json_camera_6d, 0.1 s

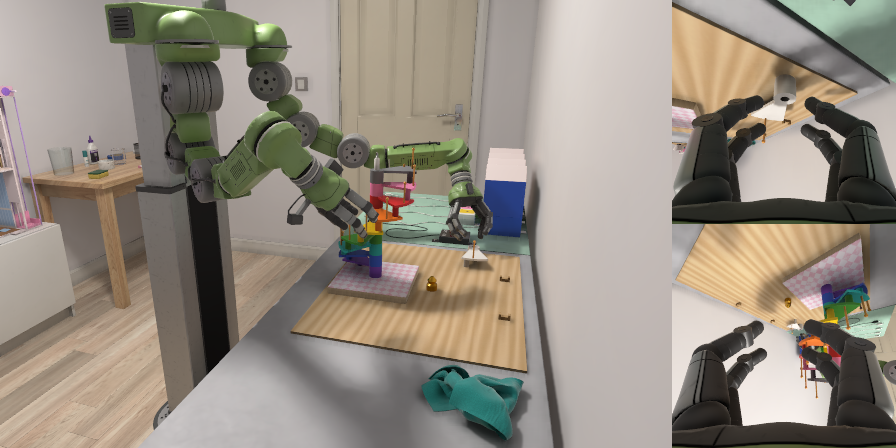R 42 -6 959, 58 53 61, -58 -24 77, 44, tips 18 -30 147, 18 30 146, -18 29 146, -18 -30 147. L 386 26 1362, 10 94 -33, 99 -6 14, 45, tips 18 30 146, 18 -31 146, -18 -30 147, -18 29 147. Base. Camera 1310, -1 -95 -31
{"right": {"position": [0.042, -0.006, 0.959], "rotation": [-0.562, 0.809, -0.171, -0.585, -0.243, 0.774], "gripper": 0.044, "thumb": [0.018, -0.030, 0.147], "index": [0.018, 0.030, 0.146], "middle": [-0.018, 0.029, 0.146], "ring": [-0.018, -0.030, 0.147]}, "left": {"position": [0.386, 0.026, 1.362], "rotation": [-0.115, 0.342, 0.933, 0.988, -0.057, 0.143], "gripper": 0.045, "thumb": [0.018, 0.030, 0.146], "index": [0.018, -0.031, 0.146], "middle": [-0.018, -0.030, 0.147], "ring": [-0.018, 0.029, 0.147]}, "base": [0.000, 0.000, 0.000]}

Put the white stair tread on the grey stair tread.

{"right": {"position": [0.042, -0.005, 0.959], "rotation": [-0.562, 0.810, -0.170, -0.585, -0.244, 0.774], "gripper": 0.044, "thumb": [0.018, -0.030, 0.147], "index": [0.018, 0.031, 0.147], "middle": [-0.018, 0.029, 0.146], "ring": [-0.018, -0.030, 0.146]}, "left": {"position": [0.388, 0.049, 1.353], "rotation": [-0.115, 0.342, 0.933, 0.988, -0.060, 0.144], "gripper": 0.044, "thumb": [0.018, 0.031, 0.146], "index": [0.018, -0.031, 0.146], "middle": [-0.018, -0.029, 0.146], "ring": [-0.018, 0.029, 0.146]}, "base": [0.000, 0.000, 0.000]}
